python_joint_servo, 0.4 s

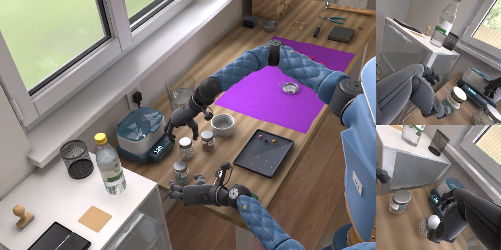R joints 116 70 -98 104 65 -67 55, 625 -421 850, 0 1 -100, 96 -27 0, 60, tips 16 8 123, 27 83 124, 6 84 124, -13 40 63. L joints 83 -6 -85 68 9 -38 138, 658 -254 809, 16 -89 -44, -98 -17 0, 65, tips 17 -6 124, 27 -87 125, 6 -88 125, -13 -40 67. Torso joints 175. Camera 735 633 1847, -9 -74 -66, -97 21 -10
right.servo_j([2.030, 1.230, -1.718, 1.809, 1.132, -1.178, 0.951])
right.gripper.move(0.060)
right.move_thumb(0.016, 0.008, 0.123)
right.move_index(0.027, 0.083, 0.124)
right.move_middle(0.006, 0.084, 0.124)
right.move_ring(-0.013, 0.040, 0.063)
left.servo_j([1.448, -0.110, -1.479, 1.193, 0.155, -0.665, 2.411])
left.gripper.move(0.065)
left.move_thumb(0.017, -0.006, 0.124)
left.move_index(0.027, -0.087, 0.125)
left.move_middle(0.006, -0.088, 0.125)
left.move_ring(-0.013, -0.040, 0.067)
torso.move(0.175)

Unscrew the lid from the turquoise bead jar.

right.servo_j([2.087, 0.955, -1.731, 1.772, 1.093, -1.444, 1.374])
right.move_thumb(0.017, 0.008, 0.124)
right.move_index(0.027, 0.084, 0.124)
right.move_middle(0.006, 0.085, 0.124)
right.move_ring(-0.013, 0.040, 0.066)
left.servo_j([1.446, -0.112, -1.480, 1.191, 0.154, -0.664, 2.410])
left.move_middle(0.006, -0.087, 0.125)
